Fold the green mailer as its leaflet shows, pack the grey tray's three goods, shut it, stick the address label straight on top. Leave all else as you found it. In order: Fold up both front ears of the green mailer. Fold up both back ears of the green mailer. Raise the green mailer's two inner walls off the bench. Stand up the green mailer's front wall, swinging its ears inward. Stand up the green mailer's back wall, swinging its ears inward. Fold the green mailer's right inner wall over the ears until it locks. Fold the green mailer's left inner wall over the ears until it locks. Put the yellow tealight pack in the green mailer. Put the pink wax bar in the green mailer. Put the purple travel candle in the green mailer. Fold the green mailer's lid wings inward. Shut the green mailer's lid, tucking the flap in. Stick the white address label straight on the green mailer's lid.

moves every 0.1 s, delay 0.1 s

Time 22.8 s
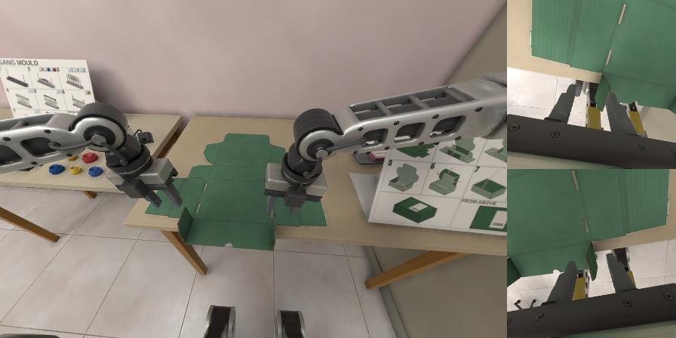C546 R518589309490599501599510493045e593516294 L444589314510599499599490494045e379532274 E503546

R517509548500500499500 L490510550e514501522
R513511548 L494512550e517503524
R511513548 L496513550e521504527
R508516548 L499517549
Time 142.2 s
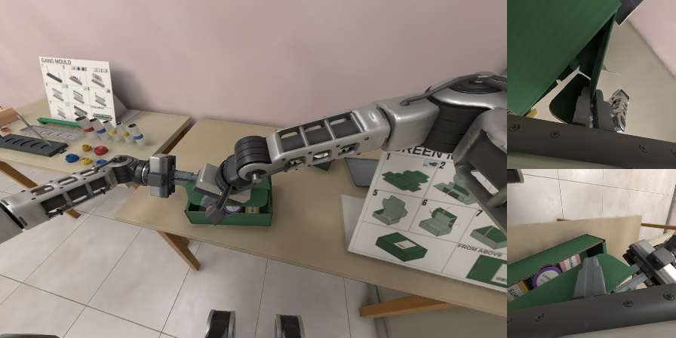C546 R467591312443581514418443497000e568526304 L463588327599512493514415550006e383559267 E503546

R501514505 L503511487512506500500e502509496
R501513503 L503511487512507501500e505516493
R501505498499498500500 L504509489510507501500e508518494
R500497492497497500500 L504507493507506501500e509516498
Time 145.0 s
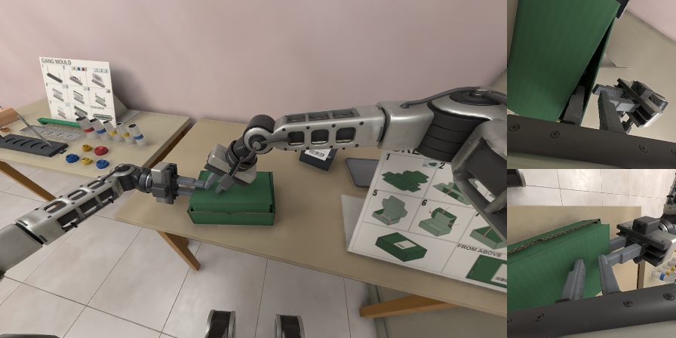C546 R470589323442581503419442504021e571530304 L464593325599513491515405527022e388570263 E503546

L466495504499499500500e495497494
L459492505495498502500e491491494
R501503499 L463492504490496505500
R501511498 L477491503482492508500
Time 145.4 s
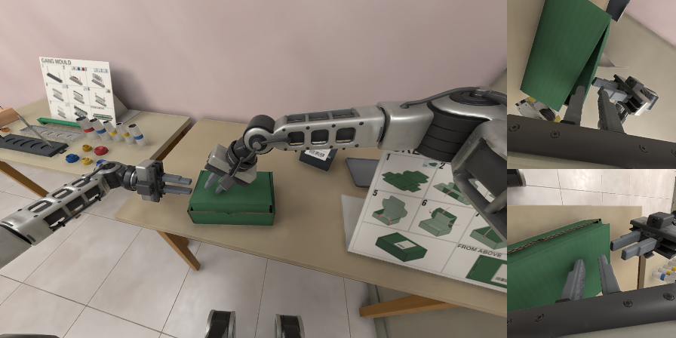C546 R470590323442581503419442504022e571530304 L450591326599515492517407532022e384566261 E503546

R501520497 L490491502476489511500
R501524497 L497492501473488512500
R501522498 L497492501473487513500
R500514499 L497492501473487513500
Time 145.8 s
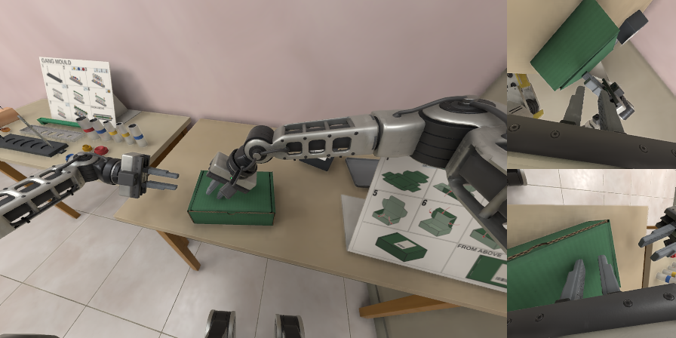C546 R470597322442581503419442504021e570534304 L445587327594533501523432569022e377555258 E503546

L496492501473487512500
L496493501472487512500
L496492501472487512500
L496492501473486512500
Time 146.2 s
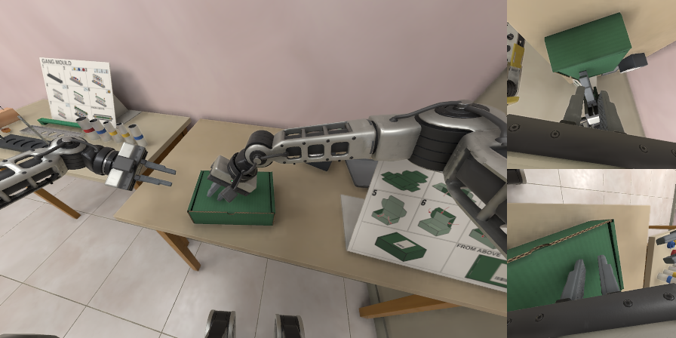C546 R470598322442581504419442503021e570534304 L444584327587548502518464592022e375548258 E503546

L497493501474485512500
L499496504475482511500
L501498507477479511500
L502500509480477511500
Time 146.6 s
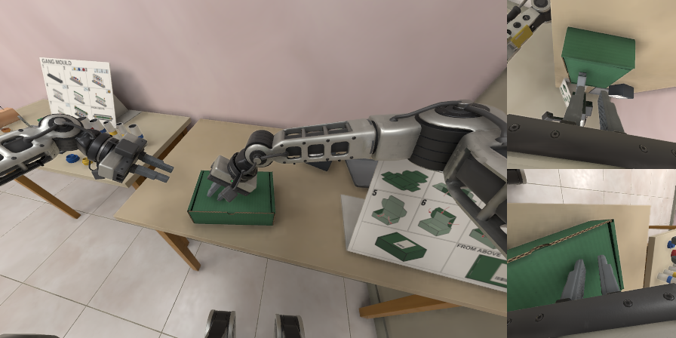C546 R470597322442581503419442503021e570534304 L443581328577564501497503600022e375544261 E503546

R500507499e496499501 L503502510482475511500
R500492499 L504503511483474510500
R500476498496502501500 L504503511483473510500
R498469498487509508500 L504502509483473511500
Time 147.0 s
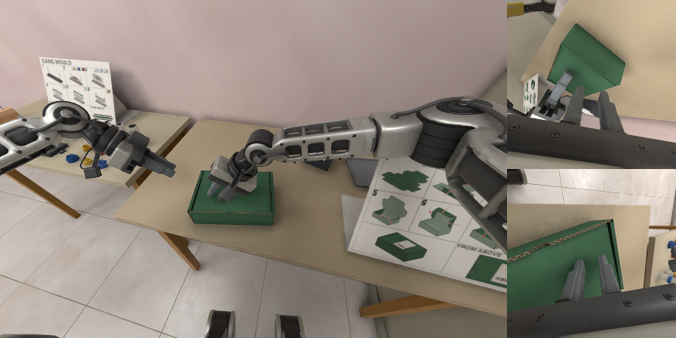C546 R471595321442582503418442504022e571531304 L445582332564576509459525588022e376543264 E503546

R499475497478515513500 L504501508483474511500
R499483498473518516500 L503503509483474511500
R498486499471519518500 L503503509483473510500
R498487499471519518500 L503502508484473510500
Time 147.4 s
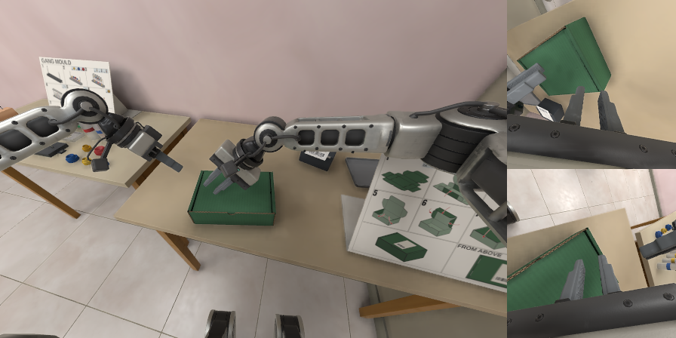C546 R470584320424565491440436548022e579539301 L447583336545589509422534552022e381544273 E503546

R499487500472519517500 L503502507484474511500
R500487500472518517500 L504501507483474511500e518495527
R500488501472518517500 L504501506484476510500e518494525
R500487501472519517500 L502501503490485507500e512498515
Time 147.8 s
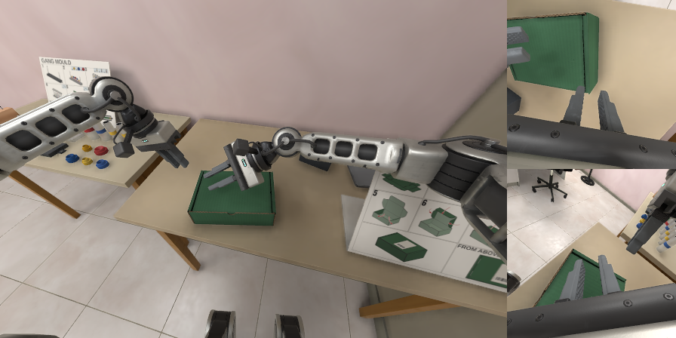C546 R470579321408539493474454585022e586550295 L448583339528596500404528511022e388543284 E503546

R500487501472519518500 L500501501497494502500
R501487502472519518500 L500500500500499500500
R502488504472519517500
R504488505472519517500
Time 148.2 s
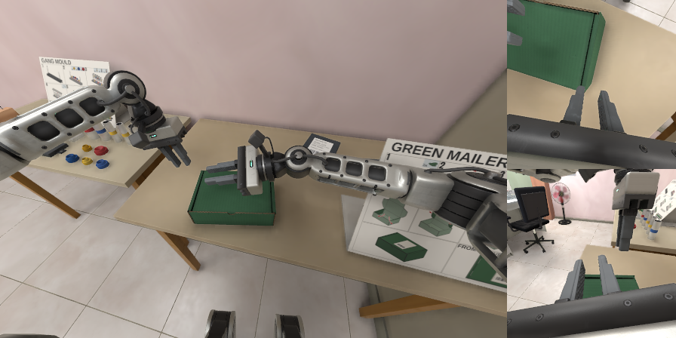C546 R470573322401514510509492599022e591559288 L448583340526597499403526505022e389543286 E503546

R507490507473519518500
R514494512474520518500
R523498518475521519500
R532502525477522520500
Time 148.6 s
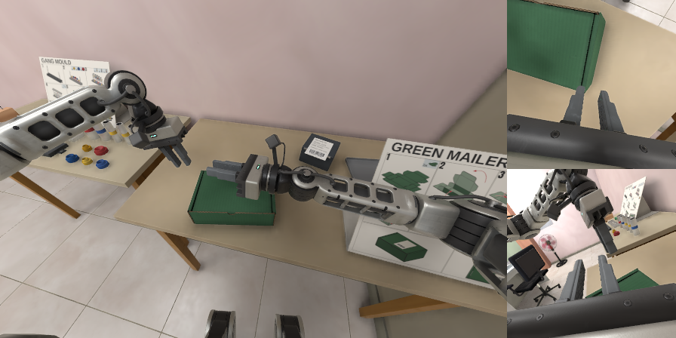C546 R475570326406499533531531590022e594571277 L448583340526597499403526505022e389543286 E503546

R540507530478523520500
R546510533479524519500
R548511534479524519500
R548511534480524520500e488522468
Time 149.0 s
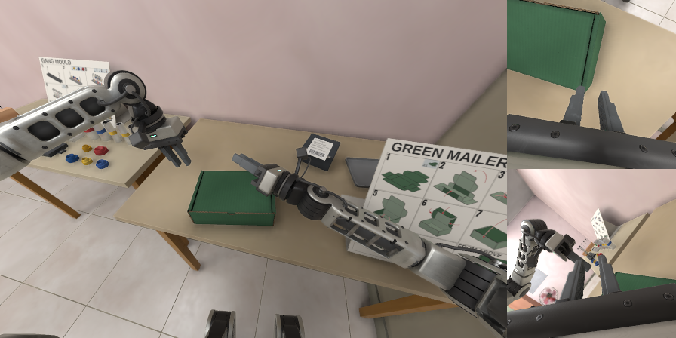C546 R496574341428490569543572555022e592586259 L448583340526597499404526505022e389543286 E503546

R548512533480524520500e486518476
R550513530482524520500e483517478
R551515525484524519500
R553517519489524518500
